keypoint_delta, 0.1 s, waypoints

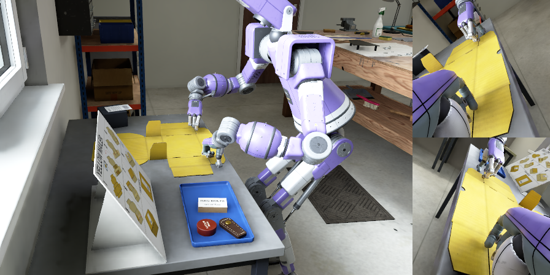R -26 655 1653, -1 99 -12, -6 -12 -99, 27, tips 16 17 106, 16 77 108, 7 43 74, -10 40 66. L 43 655 1326, -6 99 11, 44 13 -89, 28, tips 16 -17 107, 16 -77 107, 6 -43 74, -10 -40 66. Base. Camera 655, 1 39 92, 100 -2 0

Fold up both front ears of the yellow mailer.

R501503494501501505502500496t499499501i500500500m500500499r500500500 L498504506499498503502500495t500499501i500500500m500500499r500500500 B499500500
